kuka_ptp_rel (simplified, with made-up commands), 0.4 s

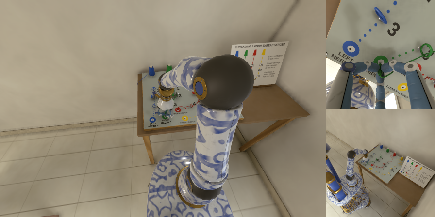R joints -8 13 5 119 -1 47 94, 430 82 803, 1 1 -100, 15 -99 -1, 6, tips 0 -12 132, 9 5 132, -10 5 132. Torso joints 367. Base. Head -6 51. Camera 15 142 1385, 62 -7 -78, -11 -99 0

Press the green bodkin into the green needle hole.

PTP_REL {A1 0.01, A2 -0.16, A3 0.00, A4 -0.18, A5 0.02, A6 0.34, A7 -0.03}
GRIP(0.0)
